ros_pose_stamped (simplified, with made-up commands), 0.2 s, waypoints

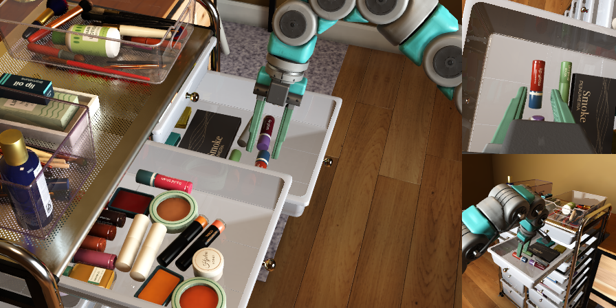R 647 26 774, 11 35 -93, 99 8 14, 34. Camera 451 806 1545, 22 -68 -70, -95 -32 1
pose: {position: {x: 0.6471, y: 0.0264, z: 0.7736}, orientation: {x: -0.659, y: -0.729, z: -0.167, w: 0.078}}
gripper: {position: 0.0343}

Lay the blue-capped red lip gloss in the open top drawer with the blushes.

pose: {position: {x: 0.6478, y: 0.0359, z: 0.7503}, orientation: {x: -0.663, y: -0.727, z: -0.147, w: 0.101}}
